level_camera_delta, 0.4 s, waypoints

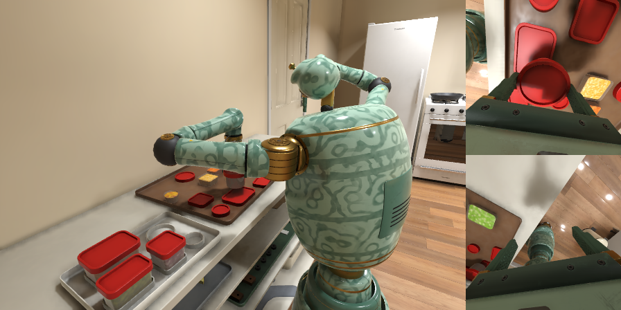R 406 210 1269, -1 100 1, 97 0 22, 110. L -9 389 926, 0 100 1, -84 0 54, 93. Base. Camera 484, -1 33 95, 100 5 0

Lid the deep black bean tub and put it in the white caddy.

R500500500500500500500 L401497383499501500490 B500500500
